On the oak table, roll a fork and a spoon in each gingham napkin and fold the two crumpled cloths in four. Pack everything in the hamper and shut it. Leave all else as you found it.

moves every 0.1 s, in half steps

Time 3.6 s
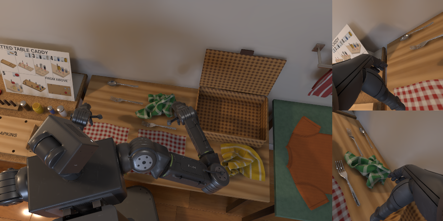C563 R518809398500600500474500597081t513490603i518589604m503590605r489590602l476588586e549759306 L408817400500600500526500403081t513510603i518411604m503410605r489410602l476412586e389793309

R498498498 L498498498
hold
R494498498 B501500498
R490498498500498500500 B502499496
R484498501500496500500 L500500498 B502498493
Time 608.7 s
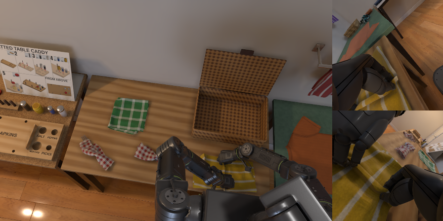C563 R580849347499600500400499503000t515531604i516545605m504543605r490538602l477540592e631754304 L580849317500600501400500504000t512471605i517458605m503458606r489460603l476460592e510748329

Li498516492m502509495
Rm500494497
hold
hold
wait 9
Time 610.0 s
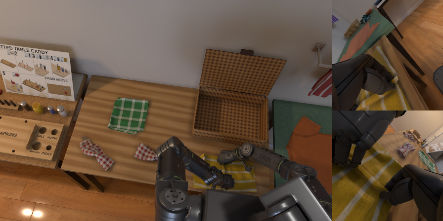C563 R580849347499600500400499503000t515532604i514545605m503543605r490538602l477540592e631754304 L580849317500600501400500504000t512471605i518458605m502458606r489460603l476460592e510748329

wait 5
R500494502 L500496498
R500484502 L500488498
R500472502 L500476500
R502462502t501525488m500493497e533470517 L498464500
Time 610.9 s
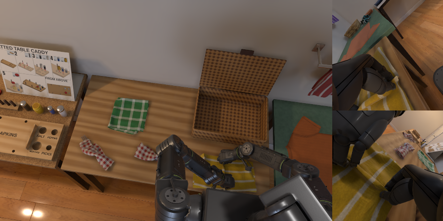C563 R580847348500600500400500503000t515532604i514545605m503542604r490538602l477540592e633753305 L580847317500600501400500504000t513471605i518458605m502458606r489460603l476460592e510747330

R502458500i502484493 L498458500
R502456500 L498456498
R500456500i501483493 L500456500e485474519
R500454500t500525488 L500456500e483478515
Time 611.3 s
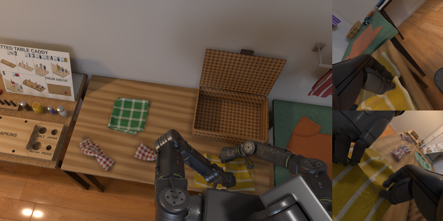C563 R580840348500600500400500503000t516533604i520545606m502542605r490538602l477540592e639748308 L580840317500600501400500504000t513471605i518458605m502458606r489460603l476460592e509742333

R500454500 L500456502e483476515
R500454500m502493497 L498456502e489472519
R500458500 L500460500e495470518
R500462498i498482492 L498464500
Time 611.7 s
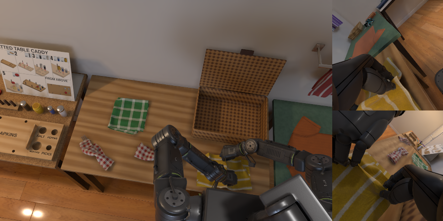C563 R580833348500600500400500504000t516534604i519546606m503542605r490538602l477540592e644743310 L580833318500600501400500504000t513471605i518458605m502458606r489460603l476460592e506738336

R500468498 L500470500
R500474500i498482492 L500474500
R500482500
Rt501525488
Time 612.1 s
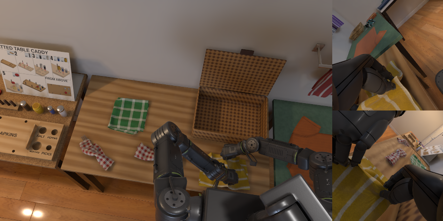C563 R580830349500600500400500504000t516534604i518546606m504542606r490538602l477540592e646740311 L580830318500600501400500504000t513471605i518458605m502458606r489460603l476460592e506735338

hold
L498498498
Ri498481492
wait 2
R500498498m500492495 L500498498
R502490500 L502490498
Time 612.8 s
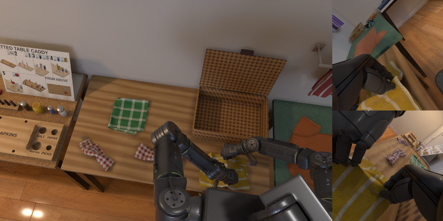C563 R580829349500600500400500503000t516534604i518546607m503542606r490538602l477540592e646739311 L580829318500600501400500504000t513471605i518458605m502458606r489460603l476460592e506734338

R506480500500502498500 L504482500
R510468502 L506470502500502500500
R512458503500504500500 L510460504
R516452505m502493497 L510454504500504500500
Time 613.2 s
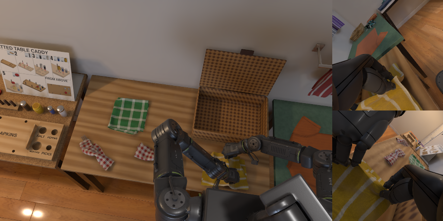C563 R582825349500600500400500505000t516534604i518546607m502541605r490538602l477540592e649736312 L581826319500600501400500505000t513471605i518458605m502458606r489460603l476460592e506731339

R516450505500504500500 L512452503
R520450505 L514452503500504500500
R520452503500504500500t500526487e526462503 L516454503e511464516
R524454503500504500500 L520454503500504500500e509468512
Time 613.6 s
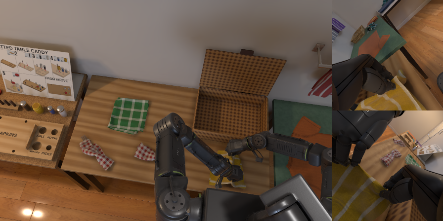C563 R585818350500600500400500507000t516534604i518546606m503541605r490538602l477540592e654731312 L583818319500600501400500507000t513471605i518458605m502458606r489460603l476460592e508725342

R528456503500504500500 L522456503500504500500e508474510
R532458501500504500500 L526458501500506498500e512478507
R534462500500504500500 L528460501e516478507
R536464500500504500500 L532462501500504500500e520476507
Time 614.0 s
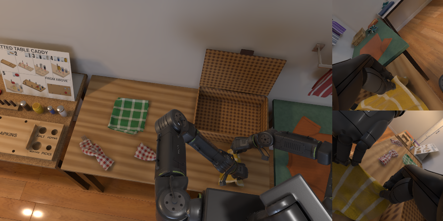C563 R590811351500600500400500509000t516534604i518546607m503541605r490538602l477540592e659725311 L587811320501600501400501509000t513471605i518458605m502458606r489460603l476460592e510721344

R538466500500504500500 L534466500500504500500e522480505
R540468500500504500500 L536468500500506500500e524486503
R542470500500506500500 L538470498e526486503
R544476498 L540474498500504500500e528494501
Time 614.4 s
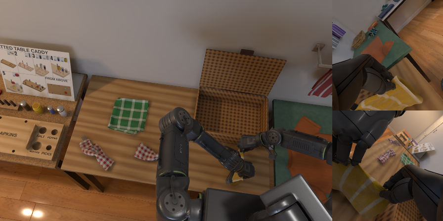C563 R596806351500600500401500511000t516534604i518546607m503541605r490538602l477540592e664722308 L593806321500600500401500512000t513471605i518458605m502458606r489460603l476460592e513718344

R546480496 L544478496e530498499
R548484496500502500500 L546486496500502500500e530508495
R550490494500502500500 L546490494e530514493
R546494492 L544494492500502500500e526522491
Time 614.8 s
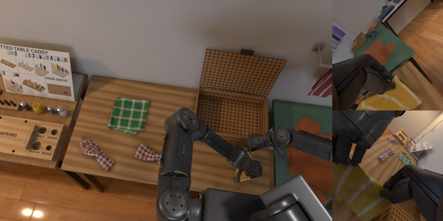C563 R604804351500600500401500513000t516534604i518546607m503541605r490538602l477540592e669720304 L600804320500600500401500513000t513471605i518458605m502458606r489460603l476460592e518719344

R542496494500502500500 L540496492500502498500e522526489
R536496494 L534496494e518520491
R528498495 L524498495500502498500e514518491
R516498495 L516498495e510514494
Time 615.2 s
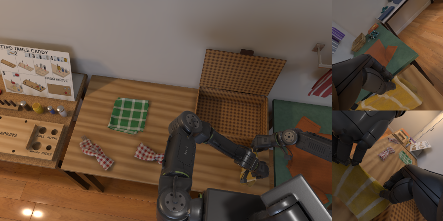C563 R611803350499600501401499514000t516534604i518546607m503541605r490538602l477540592e672719300 L607803320501600500401501514000t513471605i518458605m502458606r489460603l476460592e521722342

hold
hold
L498498498
hold
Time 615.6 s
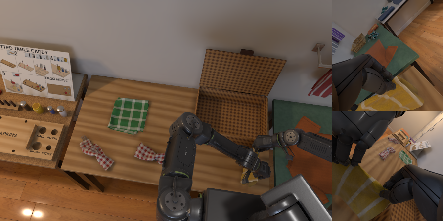C563 R612803350499600500401499514000t516534604i518546607m503541605r490538602l477540592e673719299 L608803319501600500401501515000t513471605i518458605m502458606r489460603l476460592e522724342

hold
hold
hold
L496498498
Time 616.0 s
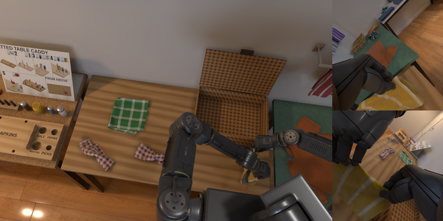C563 R612803350499600500401499514000t516534604i518546607m503541605r490538602l477540592e673719299 L608803319501600500401501515000t513471605i518458605m502458606r489460603l476460592e522724342

hold
hold
hold
hold
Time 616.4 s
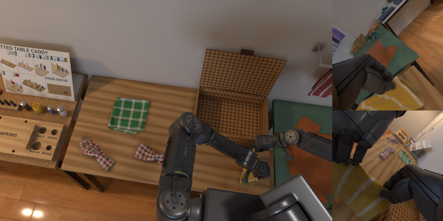C563 R612803350500600500401499514000t516534604i518546606m503541605r490538602l477540592e673719299 L608803319501600500401501515000t513471605i518458605m502458606r489460603l476460592e521724342

hold
hold
hold
hold
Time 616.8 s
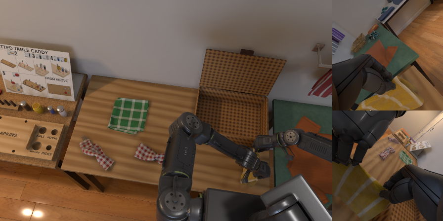C563 R612803350500600500401499514000t516534604i518546607m503541605r490538602l477540592e673719299 L608803319501600500401501515000t513471605i518458605m502459606r489460603l476460592e521723342

L496500496
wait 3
L498498498
hold
R500504498 L500504498
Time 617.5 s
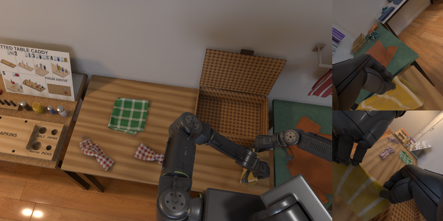C563 R612803350500600500401499514000t516534604i518546607m503541605r490538602l477540592e673719299 L607803319501600500401501515000t513471605i518458605m502459606r489460603l476460592e521724342

R502514498 L500514498e504514494
R502522498 L502522496e504526490
R502526498 L502526496e501532488
R498524500 L498524498e498528490
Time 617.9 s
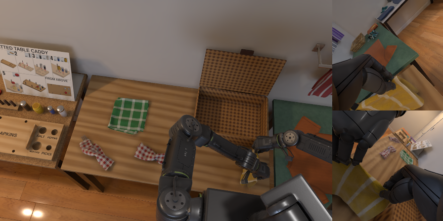C563 R612807350500600500401499514000t516534604i518546607m503541605r490538602l477540592e672721299 L608807319501600500401501515000t513471605i518458605m502458606r489460603l476460592e522727340

R490518500 L490520498
R464514504 L464518504
R428516507 L428518507
R396518513 L394520511
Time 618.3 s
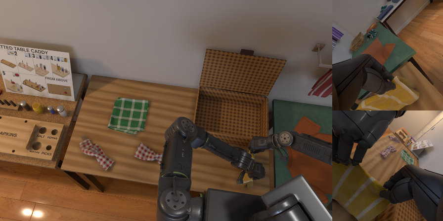C563 R607810351499600500401499514000t516534604i518546607m503541605r490538602l477540592e669724302 L602810320501600500401501515000t513471605i518458605m502459606r489460603l476460592e517730340

R377520516e425516565 L376522514
R373526516 L373528516
R377532516 L377536516
R384542513 L384544513
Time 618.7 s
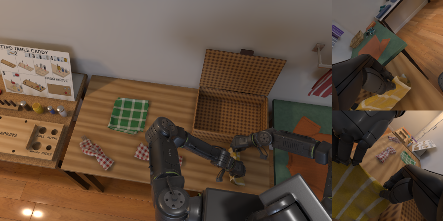C563 R587815354500600500401500514000t516534604i518546607m503541605r490538602l477540592e657727312 L582815323501600500401501515000t513471605i518458605m502459606r489460603l476460592e500730340

R390550511 L390552511
R396560511 L398560511
R402566510e393558515 L404568510
R410574510 L410576510500500502500
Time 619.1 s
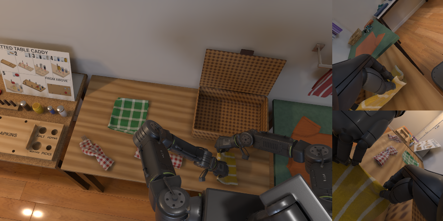C563 R570824356500600500401500514000t516534604i518546607m503541605r490538602l477540592e641735316 L566825326501600500401501515000t513471605i518458605m502459606r489460603l476460592e490731337

R416578510 L416582510
R424582509 L424584507
R432582507 L432582507
R444574504 L444574504
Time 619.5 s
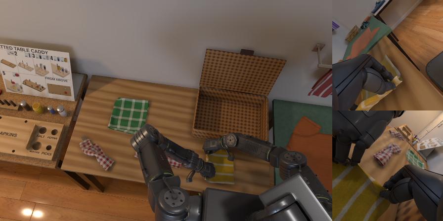C563 R558838358499600500401499513000t516534604i518546607m503541605r490538602l477540592e622747314 L554838327501600500401501515000t513471605i518458605m502458606r489460603l476460592e487734334

R454562506502502498500 L454562504
R468546501 L466546502
R482526495 L480528499
hold
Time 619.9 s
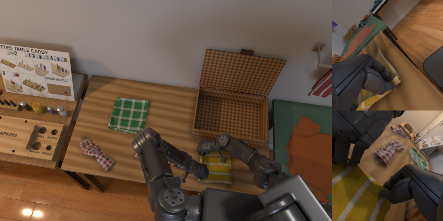C563 R552845359500600500401500514000t516534604i518546607m503541605r490538602l477540592e599751308 L549845328501600500401501515000t513471605i518458605m502458606r489460603l476460592e489738333

hold
hold
hold
R504498496
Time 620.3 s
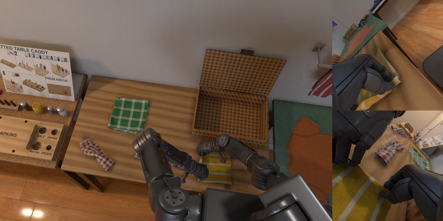C563 R553845359500600500401500514000t516534604i518546607m503541605r490538602l477540592e596751308 L549846328500600500401500515000t513471605i518458605m502458606r489460603l476460592e489738332

hold
L502498498
L504498498
hold
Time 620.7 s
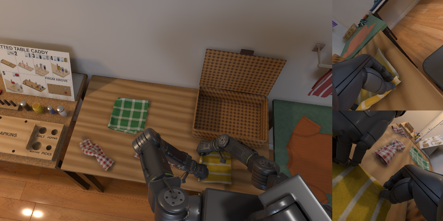C563 R553845359501600500401500514000t516534604i518546607m503541605r490538602l477540592e597751308 L549845328500600500401500515000t513471605i518458605m502458606r489460603l476460592e489738332

hold
hold
hold
R506482500 L506484496
R512466497 L512468495
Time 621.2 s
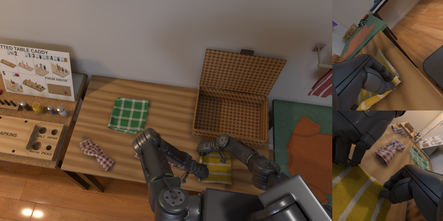C563 R552845359500600500401500514000t516534604i518546607m503541605r490538602l477540592e599751308 L549845328500600500401500515000t513471605i518458605m502458606r489460603l476460592e489738333

R522446495 L520448495
R530432491 L528434495
R534424490 L530426493
R534420488 L532424493
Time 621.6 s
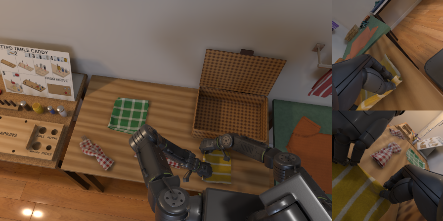C563 R556836359501600501401501514000t516534604i518546607m503541605r490538602l477540592e619747314 L552836328500600500401500515000t513471605i518458605m502458606r489460603l476460592e486733334

R536422490 L534424492
R540422492 L536426494
R544424494 L542428494
R548426496 L546430494
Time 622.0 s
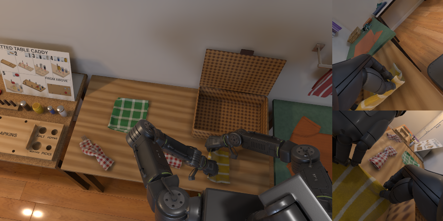C563 R562824358501600501401500514000t516534604i518546606m503541605r490538602l477540592e632738318 L558824327500600500401500514000t513471605i518458605m502458606r489460603l476460592e484727336

R550430496 L548430496e521458525
R550430496 L550430496
R550430498 L548432496
R548430498 L548432496
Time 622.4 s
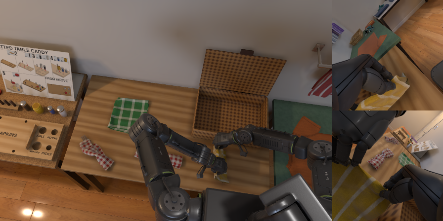C563 R570813357500600501401500514000t516534604i518546606m503541605r490538602l477540592e643730318 L566813327500600500401500515000t513471605i518458605m502458606r489461603l476460592e487721340

R548430498 L548432496
R550432498 L550432498
R552434502 L552436500
R554436504 L554438504
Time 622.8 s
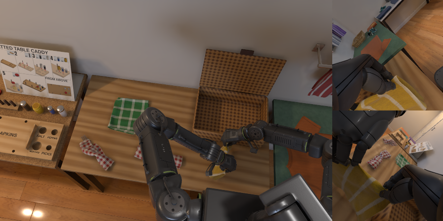C563 R578803357500600501401500514000t516534604i518546606m503541605r490538602l477540592e653723316 L574803327500600500401500515000t513471605i518458605m502459606r489460603l476460592e492715343

R556440509 L556440507
R559442513 L559442513
R559446515 L559444515
R559446517 L561446515
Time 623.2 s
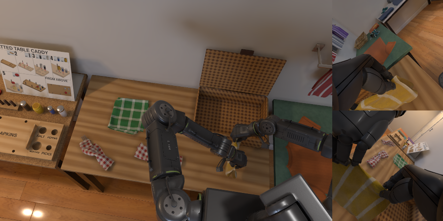C563 R587793359500600501401500514000t516534604i518546606m503541605r490538602l477540592e660719313 L583793329500600500401500515000t513471605i518458605m502458606r489460603l476460592e500708346

R559446517 L561446517
R561446517 L561448517e556450507
R561446517e527474483 L559446517e544470504
R559446519e523474485 L559448517e530492501
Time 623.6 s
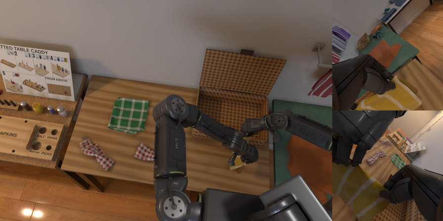C563 R597785363500600501401500514000t516534604i518546606m503541605r490538602l477540592e666715309 L593785332500600500401500515000t513471605i518458605m502459606r489461603l476460592e509701347

R559448521e519472485 L559448519e522510501
R559452525e516480489 L559452523e526516499
R559458531e510486494 L559456529
R562462535e504488500 L560460535
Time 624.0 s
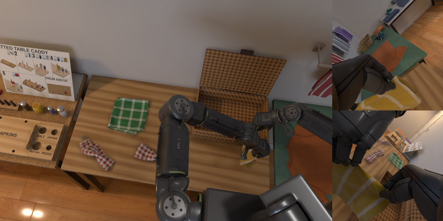C563 R607777367500600501401500514000t516534604i518546606m503541605r490538602l477540592e669711307 L603778336500600500401500515000t513471605i518458605m502459606r489461603l476460592e513702347

R560466541 L560464539
R560468543500500500500 L560468541
R556472542 L556472540
R550474538 L550474536
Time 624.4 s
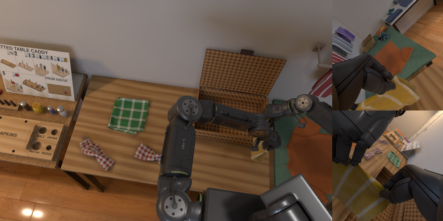C563 R617772373500600500401500514000t516534604i518546606m503541605r490538602l477540592e669710307 L613772343500600500401500515000t513471605i518458605m502459606r489461603l476460592e520702346

R541478532 L541478530
R531482525 L531484525
R519488515 L519490515
L508494506
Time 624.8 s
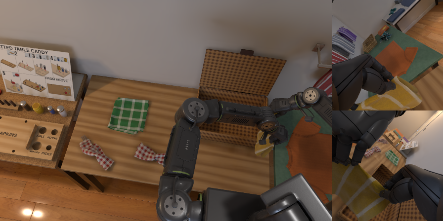C563 R623770378500600500401500514000t516534604i518546606m503541606r490538602l477540592e668710308 L619770348500600500401500515000t513471605i518458605m502459606r489461603l476460592e525704345

hold
hold
hold
hold
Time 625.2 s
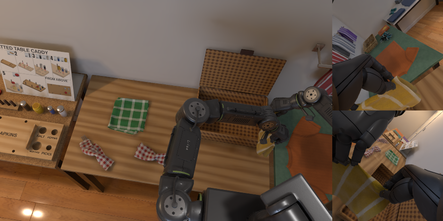C563 R623769379500600500401500514000t516534604i518546606m503541606r490538602l477540592e667709309 L619769348500600500401500515000t513471605i518458605m502459606r489461603l476460592e526704345

hold
L494500498
hold
hold
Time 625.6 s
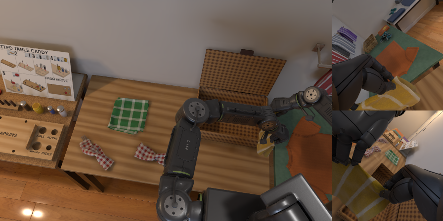C563 R624769379500600500401500514000t516534604i518546606m503541605r490538602l477540592e667709309 L619769348500600500401500515000t513471605i518458605m502459606r489461603l476460592e525704345

hold
hold
hold
B501500500
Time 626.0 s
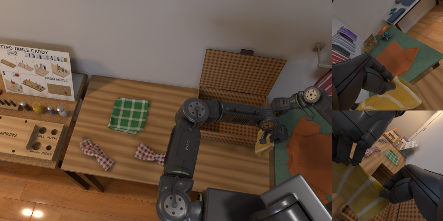C563 R623769379500600500401500514000t516534604i518546606m503541605r490538602l477540592e667709309 L619770348500600500401500515000t513471605i518458605m502459606r489461603l476460592e525704345

B506502500
R498498498 B516505500
B527509500
B535512501
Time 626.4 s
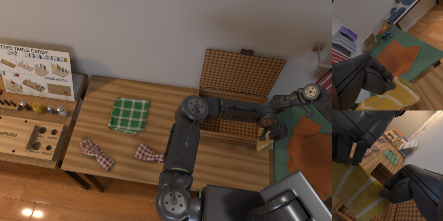C563 R623769383500600501401500514000t516534604i518546606m503541605r490538602l477540592e666710315 L618769353500600501401500515000t513471605i518458605m502459606r489461603l476460592e524704351

B542514501
B546515501
B547516501
L500496492 B545515501
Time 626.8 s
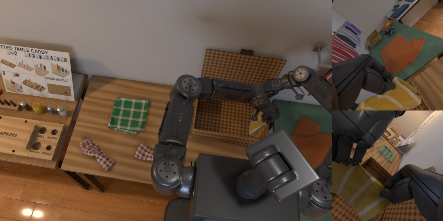C563 R618770405500600500401500514000t516534604i518546606m503541605r490538602l477540592e663710335 L614770375500600500401500514000t513471605i518458605m502459606r489461603l476460592e520704371

B540513500
B533511500
B524509500
B514505500
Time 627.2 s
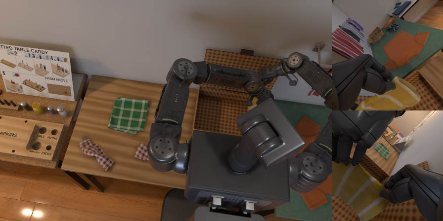C563 R616770420500600500401500514000t516534604i518546606m503541605r490538602l477540592e660709349 L611770390500600500401500514000t513471605i518458605m502459606r489461603l476460592e518704386

hold
hold
hold
hold
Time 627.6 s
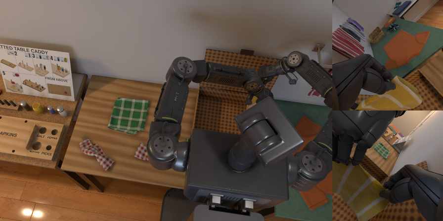C563 R616769420500600501401500514000t516534604i518546606m503541605r490538602l477540592e660709350 L611769389500600501401500514000t513471605i518458605m502459606r489461603l476460592e518704387

hold
hold
hold
hold
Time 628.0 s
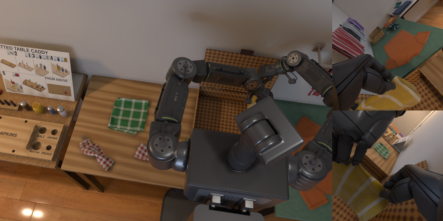C563 R615770421500600500401500514000t516534604i518546606m503541606r490538602l477540592e660710351 L611770391500600500401500514000t513471605i518458605m502459606r489461603l476460592e517704387

hold
hold
hold
hold
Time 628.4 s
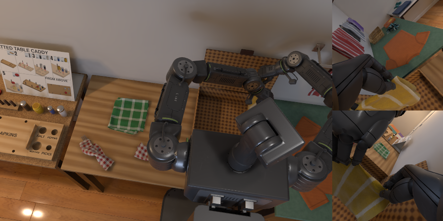C563 R616769420500600500401500514000t516534604i518546606m503541605r490538602l477540592e660709351 L611769390500600500401500514000t513471605i518458605m502459606r489461603l476460592e518704387

hold
hold
hold
hold
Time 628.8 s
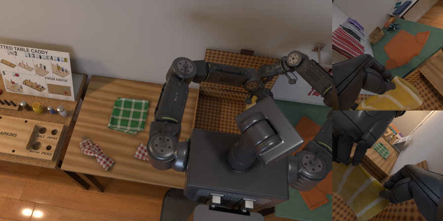C563 R616769421500600500401500514000t516534604i518546606m503541605r490538602l477540592e660709351 L611769390500600500401500514000t513471605i518458605m502459606r489461603l476460592e518704387

hold
hold
hold
hold
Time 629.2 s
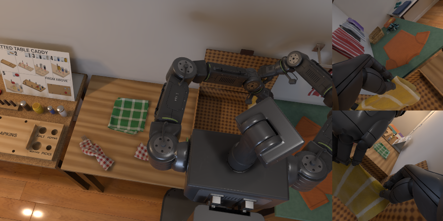C563 R616769421500600500401500514000t516534604i518546606m503541605r490538602l477540592e660709351 L611769390500600500401500514000t513471605i518458605m502459606r489461603l476460592e518704387

hold
hold
hold
hold
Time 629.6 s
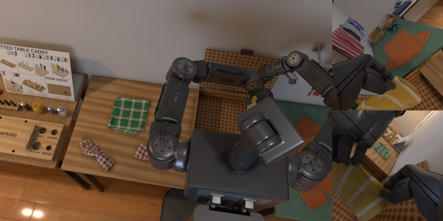C563 R616769421500600500401500514000t516534604i518546606m503541605r490538602l477540592e660709351 L611769390500600500401500514000t513471605i518458605m502459606r489461603l476460592e518704387

hold
hold
hold
hold
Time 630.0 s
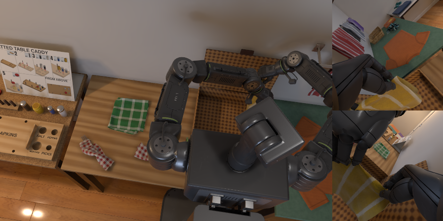C563 R616769421500600500401500514000t516534604i518546606m503541605r490538602l477540592e660709351 L611769390500600500401500514000t513471605i518458605m502459606r489461603l476460592e518704387

hold
hold
hold
hold
